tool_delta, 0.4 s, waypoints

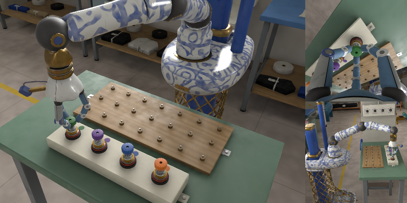R -213 522 582, -1 100 1, 20 0 98, 24, tips 0 -20 146, 18 10 147, -16 11 146. Base. Camera 1498, 1 62 79, 100 -2 0

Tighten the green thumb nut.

R500499499500500507503t500498500i501501500m498500500 B500500500
